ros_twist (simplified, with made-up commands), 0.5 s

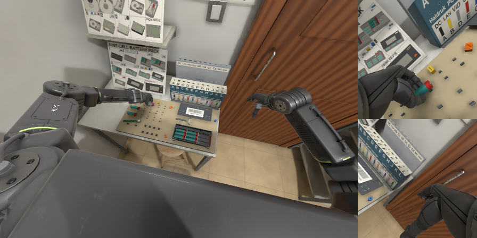R 527 -263 215, 0 0 -100, 99 14 0, 81, tips 13 -10 103, 18 89 104, 3 89 105, -11 90 102, -24 88 86. L 577 320 26, 0 0 -100, -100 3 0, 15, tips 13 -24 104, 20 -52 105, 5 -52 105, -8 -34 56, -18 -33 50. Base. Head 12 60. Camera 119 14 695, 49 10 -87, 21 -98 0

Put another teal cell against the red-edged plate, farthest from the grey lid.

right_twist: {linear: {x: 0.000, y: 0.000, z: 0.000}, angular: {x: 0.00, y: 0.00, z: 0.00}}
right_gripper: {position: 0.081}
right_thumb: {thumb_x: 0.000, thumb_y: 0.000, thumb_z: 0.000}
right_index: {index_x: 0.000, index_y: 0.000, index_z: 0.000}
right_middle: {middle_x: 0.000, middle_y: 0.000, middle_z: 0.000}
right_ring: {ring_x: 0.000, ring_y: 0.000, ring_z: 0.000}
right_little: {little_x: 0.000, little_y: 0.000, little_z: 0.000}
left_twist: {linear: {x: -0.028, y: -0.053, z: 0.067}, angular: {x: 0.00, y: 0.04, z: 0.00}}
left_gripper: {position: 0.000}
left_thumb: {thumb_x: 0.001, thumb_y: -0.012, thumb_z: -0.004}
left_index: {index_x: 0.000, index_y: 0.007, index_z: -0.002}
left_middle: {middle_x: 0.000, middle_y: 0.006, middle_z: -0.002}
left_ring: {ring_x: 0.000, ring_y: 0.001, ring_z: -0.008}
left_little: {little_x: 0.002, little_y: 0.000, little_z: -0.004}
cmd_vel: {linear: {x: 0.000, y: 0.000}, angular: {z: 0.000}}
head: {pan: 0.00, tilt: 0.00}
